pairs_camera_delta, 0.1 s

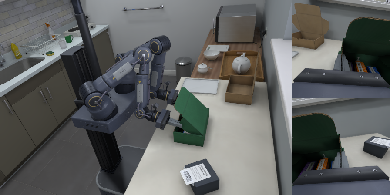R 181 145 1142, 92 29 -26, -38 59 -71, 2. L 257 21 1305, 94 25 -22, -32 53 -78, 2. Base. Camera 899, -14 -82 -55

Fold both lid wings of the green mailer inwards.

R: position x=+0 y=+0 z=+0 rotation rx=+0.1 ry=-0.2 rz=+0.3 grip=-1 | L: position x=+1 y=+1 z=+1 rotation rx=+0.3 ry=-0.4 rz=+0.5 grip=+39 | base forward=+0 left=+0 turn_left=+0.0
